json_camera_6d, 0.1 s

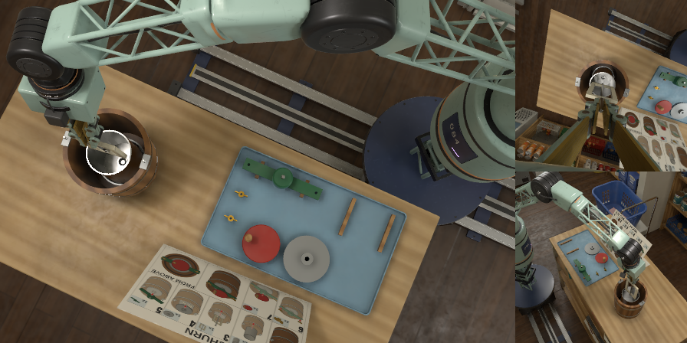R -355 -74 1180, -6 36 93, 98 20 -1, 9. Base. Camera 1506, 1 -14 -99
{"arm": {"position": [-0.355, -0.074, 1.180], "rotation": [0.192, -0.910, 0.368, 0.979, 0.202, -0.013], "gripper": 0.009}, "base": [0.000, 0.000, 0.000]}

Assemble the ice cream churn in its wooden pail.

{"arm": {"position": [-0.356, -0.076, 1.173], "rotation": [0.192, -0.903, 0.384, 0.979, 0.201, -0.016], "gripper": 0.000}, "base": [0.000, 0.000, 0.000]}
